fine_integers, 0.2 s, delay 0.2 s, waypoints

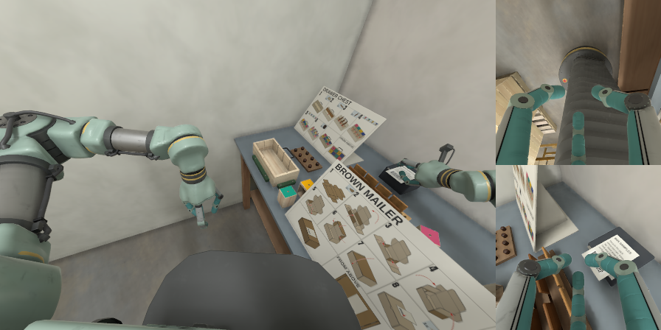R 591 -594 160, 82 -4 -57, -39 -77 -50, 23, tips 0 -20 147, 17 10 146, -17 9 146. L 347 145 172, -16 -3 -99, 67 -73 -9, 44, tips 0 30 146, 26 -15 146, -26 -15 146. Base. Head 3 45. Camera 107 2 631, 71 4 -71, 5 -100 0
59103,-59423,15973,-24017,8850,-12730,2282,0,-1987,14659,1651,970,14618,-1673,945,14648,34714,14524,17155,-28795,-11354,2518,4372,0,2986,14645,2588,-1515,14628,-2581,-1476,14602,0,0,0,513,7807

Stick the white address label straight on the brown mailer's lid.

56281,-62973,10373,-23243,6204,-15326,2369,0,-2009,14664,1702,1010,14638,-1733,966,14668,34689,14572,17142,-28798,-11354,2530,4414,0,3000,14646,2626,-1524,14638,-2614,-1494,14612,-33,-9,0,488,7811
